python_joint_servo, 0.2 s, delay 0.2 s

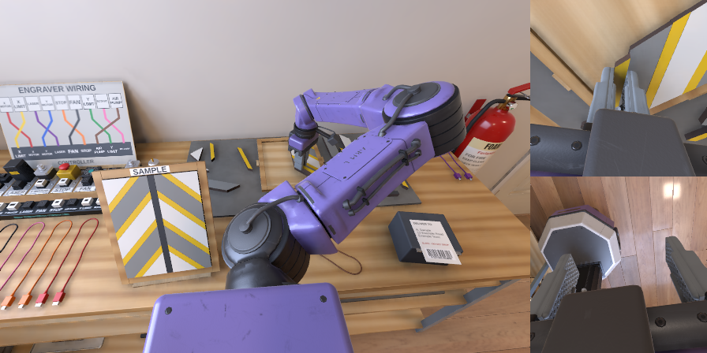R joints 169 -16 -18 130 40 -55 -19, 377 -312 146, 0 0 -100, 0 -100 0, 94. L joints 117 20 -77 101 89 -76 44, 216 664 60, 0 0 -100, 70 72 0, 12. Torso joints 635. Base. Head 86 45. Camera 56 81 594, 5 71 -71, 100 -7 0
right.servo_j([2.955, -0.273, -0.319, 2.268, 0.690, -0.962, -0.328])
right.gripper.move(0.094)
left.servo_j([2.038, 0.342, -1.336, 1.769, 1.554, -1.328, 0.774])
left.gripper.move(0.012)
torso.move(0.635)
base.move(0.000, 0.000, 0.000)
head.move(1.500, 0.785)

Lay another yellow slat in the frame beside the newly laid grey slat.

left.servo_j([2.021, 0.355, -1.306, 1.769, 1.563, -1.296, 0.746])
left.gripper.move(0.009)
